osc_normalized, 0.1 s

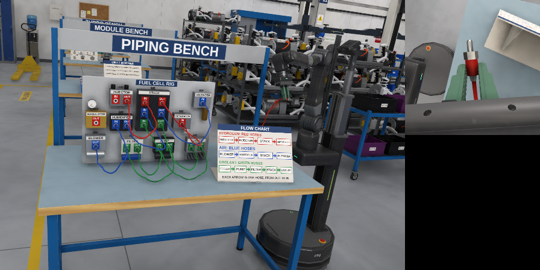R 418 196 407, -14 38 -92, 94 35 0, 15. Base. Camera 1552 1924 753, -34 -89 -30, -94 32 11

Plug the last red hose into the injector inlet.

[-0.064, 0.073, 0.070, -0.019, -0.006, -0.075, 1.00, 0.000, 0.000, 0.000]
